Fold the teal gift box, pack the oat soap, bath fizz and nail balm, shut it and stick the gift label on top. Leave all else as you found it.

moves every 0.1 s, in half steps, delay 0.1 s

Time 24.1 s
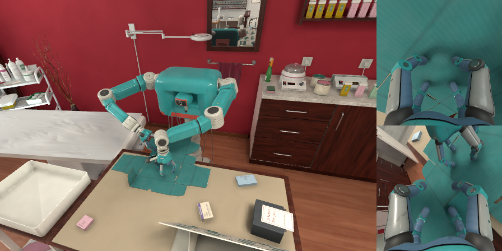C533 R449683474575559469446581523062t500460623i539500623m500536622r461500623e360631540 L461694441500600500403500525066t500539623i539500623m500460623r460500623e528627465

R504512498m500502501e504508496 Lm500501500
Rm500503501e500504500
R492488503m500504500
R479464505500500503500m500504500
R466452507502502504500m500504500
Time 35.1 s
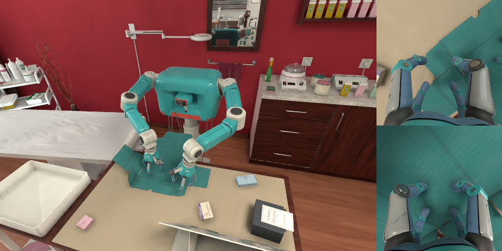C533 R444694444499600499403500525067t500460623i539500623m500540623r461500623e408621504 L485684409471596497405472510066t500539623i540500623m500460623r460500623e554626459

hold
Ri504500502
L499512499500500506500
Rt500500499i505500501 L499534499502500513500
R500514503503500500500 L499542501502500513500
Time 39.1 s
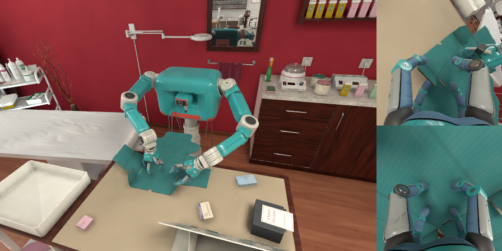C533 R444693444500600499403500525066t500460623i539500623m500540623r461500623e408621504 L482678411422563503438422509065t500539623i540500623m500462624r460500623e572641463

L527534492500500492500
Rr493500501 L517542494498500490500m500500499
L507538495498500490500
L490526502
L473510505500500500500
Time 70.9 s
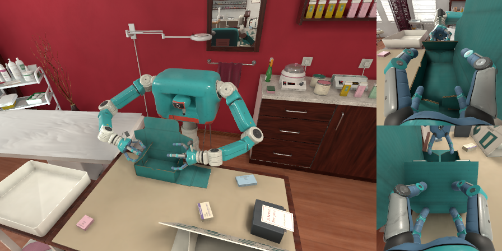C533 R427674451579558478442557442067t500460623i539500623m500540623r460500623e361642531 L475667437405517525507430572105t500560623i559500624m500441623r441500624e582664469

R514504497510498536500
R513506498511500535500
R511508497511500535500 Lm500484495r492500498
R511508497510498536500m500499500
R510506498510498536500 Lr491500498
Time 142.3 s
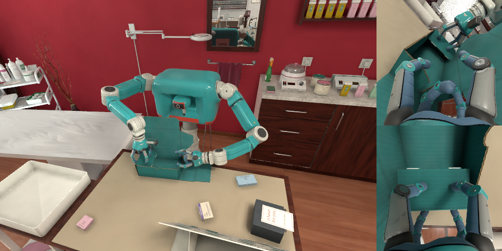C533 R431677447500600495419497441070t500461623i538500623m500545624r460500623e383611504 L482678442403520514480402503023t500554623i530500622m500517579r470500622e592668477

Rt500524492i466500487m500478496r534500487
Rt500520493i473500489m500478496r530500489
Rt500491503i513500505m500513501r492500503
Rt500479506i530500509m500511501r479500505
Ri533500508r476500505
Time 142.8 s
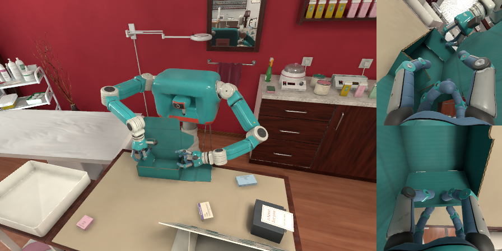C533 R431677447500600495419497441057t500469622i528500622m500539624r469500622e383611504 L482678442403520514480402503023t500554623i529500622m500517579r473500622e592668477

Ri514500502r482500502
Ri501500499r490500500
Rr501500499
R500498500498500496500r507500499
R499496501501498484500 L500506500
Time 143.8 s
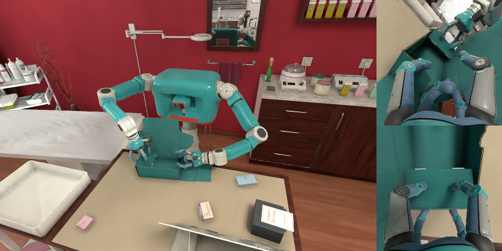C533 R431676448527596496423519440066t500460623i540500623m500540623r460500623e375616509 L481678442403519514481402503023t500554623i528500622m500517579r475500621e592668477

R507504501 L501516501r499500501
R508506500500500500500 L501518501i503500501r498500501
Li504500501r497500501
R504500498501500501500 Li501500501r500500499
R501500499
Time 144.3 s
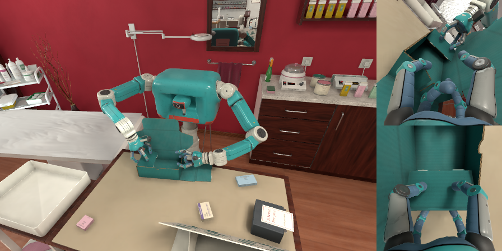C533 R432677448531595496424523439066t500460623i540500623m500540623r460500623e374618510 L481678442403519514481402503023t500554623i527500622m500517579r475500621e591668477

hold
hold
R501500499500500503500
R504506498502500515500r502500499
R507514498504500528500
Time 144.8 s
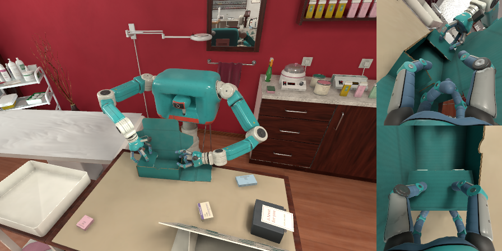C533 R432678448524597497422517439066t500460623i540500623m500540623r460500623e376617508 L481678442403519514481402503023t500554623i527500622m500517579r476500620e591668477

R507518498504500534500r502500500
R507520498504500534500
R504528498502500527500
R499536499502500515500
R490536502502500507500
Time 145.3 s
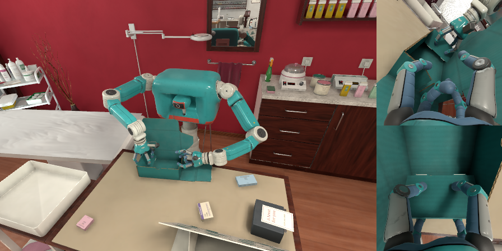C533 R432686448502600500420502440066t500460623i540500623m500540623r461500623e386616502 L481678442403519514481402503023t500554623i527500622m500517579r476500620e591668477

R482528502
R485514502r500500501
Rr499500500
hold
hold
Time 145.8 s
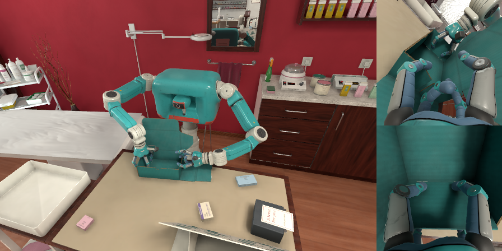C533 R430688449501600500420501440066t500460623i540500623m500540623r461500623e385618503 L481678442403519514481402503023t500554623i527500622m500517579r476500620e591668477

hold
R499500499t500504500m500495500r505500500
R496500499
Rt500504500m500495500r505500500
R496498499t500499500m500495500r505500500
R496498499m500495500r505500500
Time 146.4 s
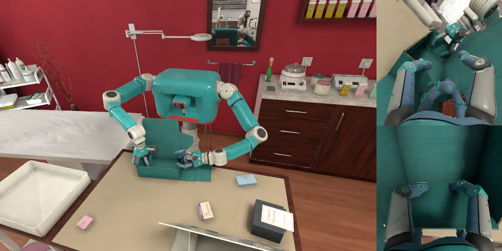C533 R429689449501600500420501440058t500462623i540500623m500534623r466500623e384618503 L481678442403519514481402503023t500554623i527500622m500517579r476500620e591668477

R496498502m500495500r505500500
Rm500495500r505500500
Rm500495500r505500500
R499500499m500495500r505500500
Rm500495500r505500500
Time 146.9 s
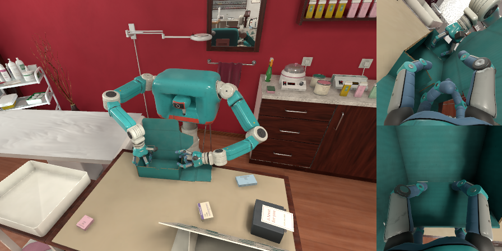C533 R429689449501600500420501440053t500461623i540500623m500527623r474500623e384618503 L481678442403519514481402503023t500554623i527500622m500517579r476500620e591668477

Rm500495500r505500500
Rm500495500r505500500
Rm500495500r505500500
Rm500495500r505500500
Rm500495500r505500500
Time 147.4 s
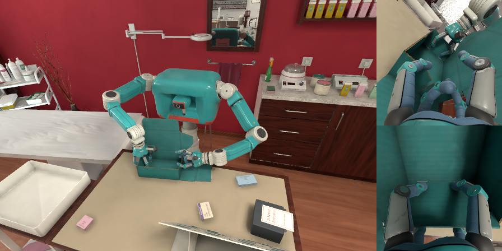C533 R429689449501600500420501440046t500461623i540500623m500520623r481500623e384618503 L481678442403519514481402503023t500554623i527500622m500517579r476500620e591668477

Rm500495500r506500500
Rm500495500r504500500
Rt500501500i498500500m500498499r503500499
Rt500513497i480500496m500483491r518500490
Rt500525492i464500486m500470478r532500477
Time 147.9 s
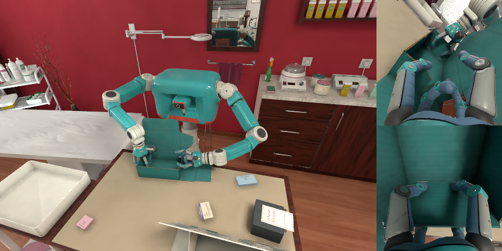C533 R428689449501600500420501440030t500468622i531500622m500512621r488500622e384618503 L481678442403519514481402503023t500554623i527500622m500517579r476500620e591668477

Rt500530487i458500478m500464468r537500467
Rt500519490i471500483m500471474r530500472
Rt500517492i473500484m500468474r533500472
Rt500516492
Rm500468473r533500471
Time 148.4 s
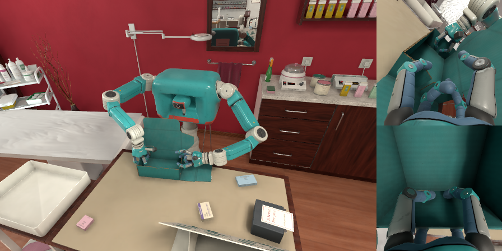C533 R427689449500600500420500440011t500481618i520500619m500506619r494500620e384618503 L481678442403519514481402503023t500554623i527500622m500517579r476500620e591668477

Rt500516491i472500482m500468471r533500469
Rt500513493i478500487m500474479r527500478
R513494498t500504498i492500496m500490494r510500494
Rt500499500i501500500m500501500r499500500
R513494498t500498500i502500500m500502500r498500500
R511492500t500497500i504500500m500502499r498500499
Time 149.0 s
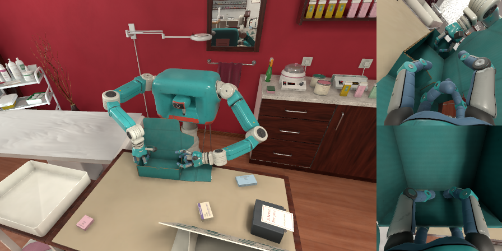C533 R428688449500600500420500440016t500479619i521500620m500509621r491500622e384617503 L481678442403519514481402503023t500554623i527500622m500517579r476500620e591668477

R510478498t500496500i505500500m500503499r497500499
R508462500t500489502i510500502m500519501r482500500
R506454500t500490503m500525501r475500500
R501456499t500494503i505500502m500525500r474500500
R499456499t500499502i502500502m500511501r488500501
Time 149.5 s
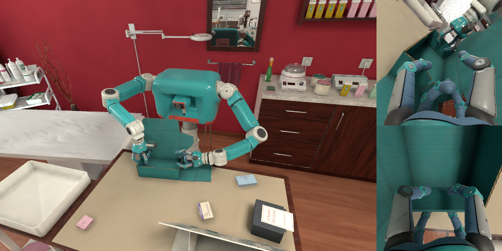C533 R429680449501600500420501440049t500469622i530500622m500531622r469500622e383613504 L481678442403519514481402503023t500554623i527500622m500517579r476500620e591668477

R499458499t500500501i501500501m500501501r499500501
R493462499i501500501r504500501
R486470501m500497501
R479480502
R476492502
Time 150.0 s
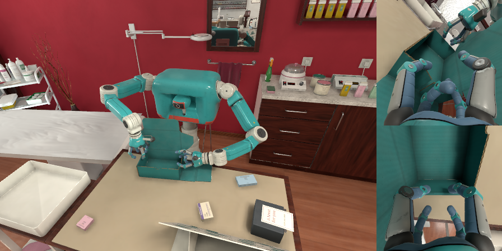C533 R426671449501600500420501440050t500469623i532500623m500532623r468500623e381609505 L481678442403519514481402503023t500554623i527500622m500517579r476500620e591668477

R483498501
hold
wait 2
R499500499
R499506499
R500516500
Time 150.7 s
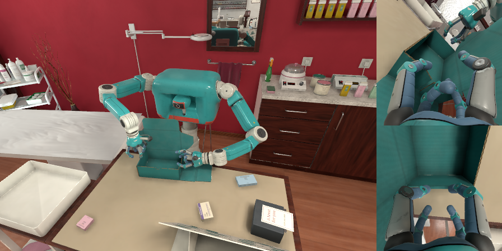C533 R424672449501600500420501440050t500469623i532500623m500532623r468500623e380609506 L481678442403519514481402503023t500554623i527500622m500517579r476500620e591668477

R500520500
R500520500
R499518501
hold
R497516503i502500502
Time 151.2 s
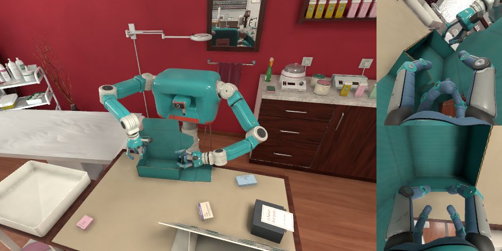C533 R424674449502600499420501440050t500469623i530500621m500532623r468500623e379610506 L481678442403519514481402503023t500554623i527500622m500517579r476500620e591668477

Ri503500503
hold
R497510503i504500503
R497502503
R497494503i505500503
R499486501
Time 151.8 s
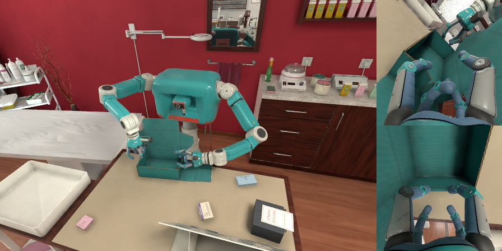C533 R424673450501600500420501440050t500469623i533500624m500532623r468500623e379610506 L481678442403519514481402503023t500554623i527500622m500517579r476500620e591668477

R500484500
Ri499500500
Ri498500499
hold
Ri498500499
R501502499
R501510499
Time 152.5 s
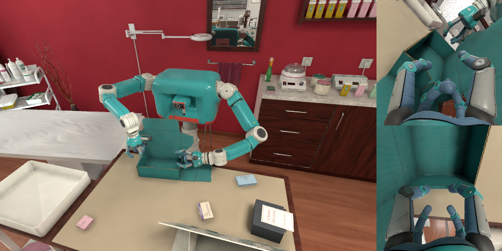C533 R424672450501600500420501440050t500469623i532500624m500532623r468500623e380609506 L481678442403519514481402503023t500554623i527500622m500517579r476500620e591668477

R500516500e501504496
R500516500e501502499
R500514500
R499518501
Ri502500501 L501516501
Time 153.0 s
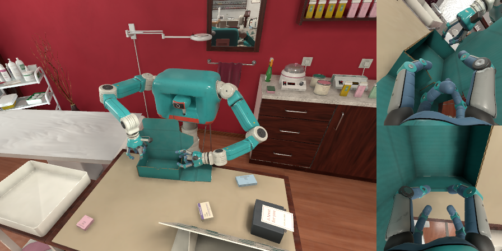C533 R424674449502600499420501440050t500469623i530500622m500532623r468500623e380609506 L481678442403519514481402503023t500554623i527500622m500517579r476500620e591668477

Ri503500502 L501514501
R497516503 L501510501
Ri504500503 L500508500
L500506500
Ri505500504
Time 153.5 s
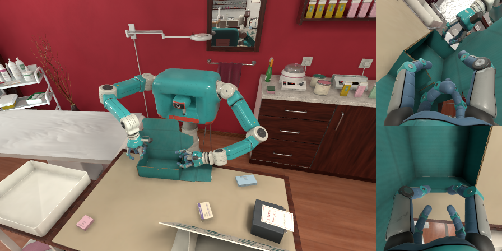C533 R425674449502600498420501440050t500469623i529500621m500532623r468500623e380609506 L482678442403520514481402503023t500554623i528500622m500517579r476500620e592668477

Ri506500504 L500504500
Ri507500504 L500502500
R496516504i507500504 L500500500
Ri508500505 L500496500
Ri509500505 L500494500
L500490500
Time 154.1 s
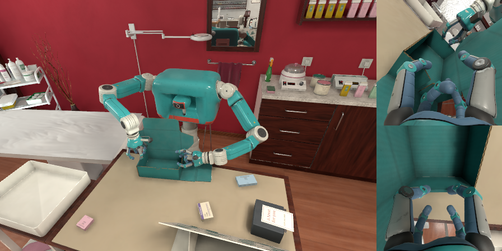C533 R425674449502600498420501439050t500469623i529500622m500532623r468500623e379609506 L482678442403520514480402503023t500554623i529500622m500517579r475500620e592668477

Ri510500504 L507484498
Ri511500504 L517476497i499500500r501500500
L530470495i499500500r501500500
Ri512500504 L542468493i499500500r501500500
Ri513500504 L551470492i501500500r499500500
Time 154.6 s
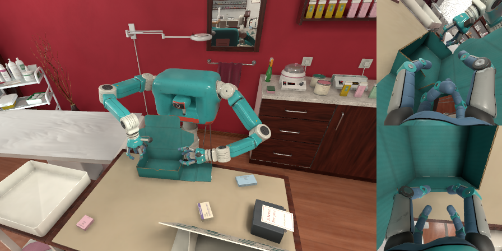C533 R424674449502600498420501439050t500469623i529500623m500532623r468500623e379609506 L488672441403520514480402503023t500554623i528500622m500517579r475500620e597664478

L555468491i501500500r499500500
Ri514500504 L542476493
L520488496
Ri515500503
hold
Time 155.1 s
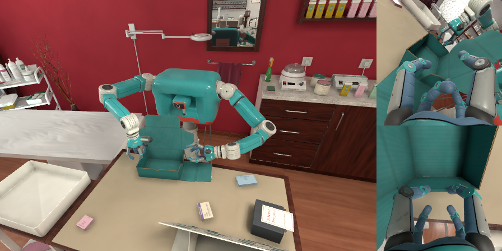C533 R424674449502600498420501439050t500469623i530500623m500532623r468500623e379609506 L497667440403520514480402503023t500554623i529500622m500517579r475500620e603661480

Ri516500503
hold
hold
Ri516500504 L498500496
Ri517500504
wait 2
Ri518500504 Lt500486500i511500501m500497510r486500503
Lm500494513
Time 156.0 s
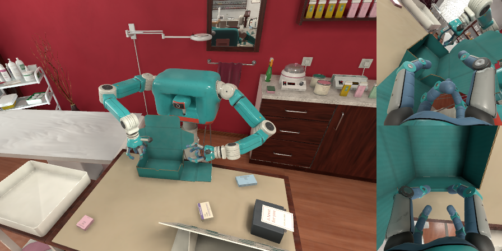C533 R424674449502600498420501439050t500469623i530500623m500532623r468500623e379609507 L496667440403520514480402503020t500551623i531500623m500517581r472500621e602661480

Lt500489500m500493513
Ri519500504 Lm500492513
Lm500491512
Ri519500503 Lm500490512
Ri520500503 Lm500489511
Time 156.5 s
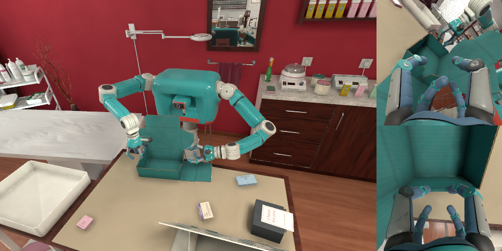C533 R424674449502600498420501439050t500469623i531500623m500532623r468500623e379609507 L496667440403520514480402503021t500540623i539500623m500505601r461500623e602661480

L499500499m500488511
Lm500487510
Lm500486509
Ri520500503 Lm500485508
Lm500484507
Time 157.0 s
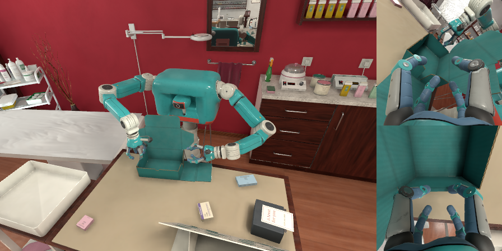C533 R424674449502600498420501439050t500469623i531500623m500532623r468500623e379609507 L496667440403520514480402503040t500540623i539500623m500486617r461500623e602661480

Ri521500503 L504500498497502497500m500474507
L520500496481510485500m500479504
L537500493464518475500
L544498491454524471500
L545500493452526469500
